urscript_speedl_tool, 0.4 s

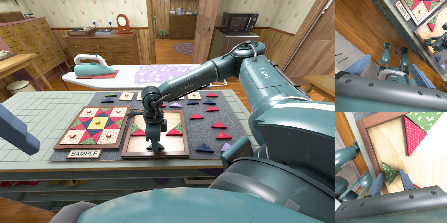R -48 435 277, 0 99 -14, -1 14 99, 44. L -224 136 52, 0 100 0, 82 0 58, 110. Base. Head -35 43. Camera 468, 0 68 73, 100 0 0

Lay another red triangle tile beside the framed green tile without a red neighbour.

speedl(in_tool([0.000, -0.023, 0.004, 0.00, 0.00, 0.00]), a=5) # right
rq_move(152) # right
speedl(in_tool([0.000, 0.000, 0.000, 0.00, 0.00, 0.00]), a=5) # left
rq_move(0) # left
set_base([0.000, 0.000, 0.000])
set_head([0.00, 0.00])
